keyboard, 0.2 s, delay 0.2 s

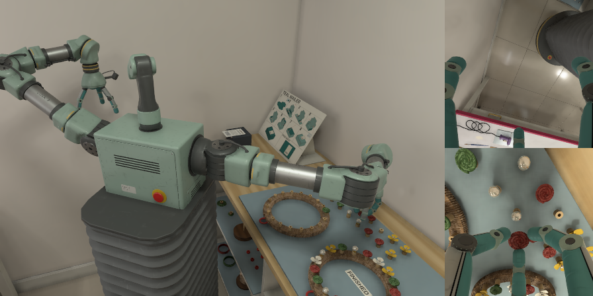R 500 748 882, 1 100 0, 61 0 -79, 27, tips 0 -21 146, 19 11 146, -19 11 146. L -508 459 1203, 0 100 0, 94 0 -34, 142, tips 0 82 147, 71 -41 147, -71 -41 147. Base. Camera 1657, 0 48 88, 100 1 0

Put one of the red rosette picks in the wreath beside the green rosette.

R> a35 w6 x15
